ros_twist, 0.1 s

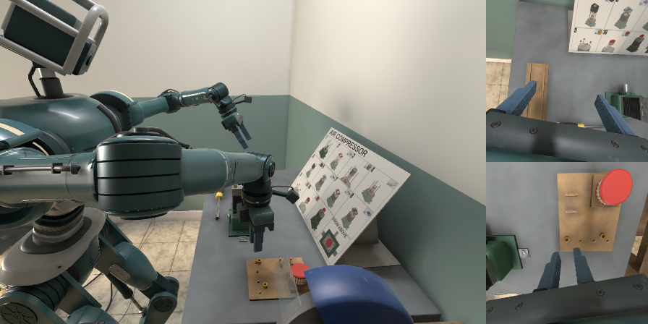R 486 -107 75, -1 0 -100, 21 -98 -1, 22. L 490 308 212, 49 -9 -87, -18 -98 0, 98. Base. Camera 432 -598 497, 4 92 -38, 100 -5 -1

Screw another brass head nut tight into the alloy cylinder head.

right_twist: {linear: {x: -0.005, y: -0.008, z: -0.015}, angular: {x: 0.00, y: 0.01, z: 0.04}}
right_gripper: {position: 0.022}
left_twist: {linear: {x: 0.000, y: 0.000, z: 0.000}, angular: {x: 0.00, y: 0.00, z: 0.00}}
left_gripper: {position: 0.098}
cmd_vel: {linear: {x: 0.000, y: 0.000}, angular: {z: 0.00}}
